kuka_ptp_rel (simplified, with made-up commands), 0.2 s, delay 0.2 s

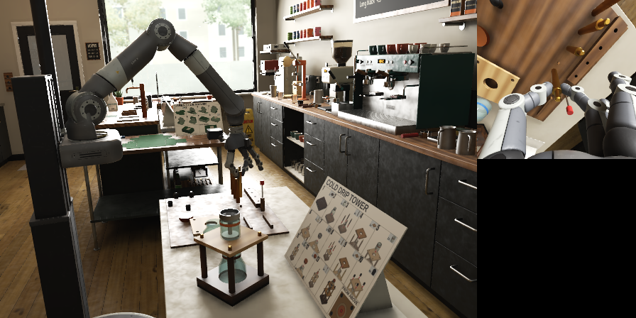R joints -15 45 -16 100 11 41 -51, 632 29 954, 4 2 -100, 90 44 5, 10, tips 0 -18 175, 30 102 173, 0 16 177, -30 100 174. Torso joints 886. Base. Camera 119 -1527 1427, 30 92 -25, 95 -32 -4

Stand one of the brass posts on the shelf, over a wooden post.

PTP_REL {A1 3.85, A2 -3.48, A3 -0.39, A4 2.52, A5 -1.49, A6 1.06, A7 -4.01}
GRIP(0.0)
SET_index({index_x 0.0, index_y -1.6, index_z 0.5})
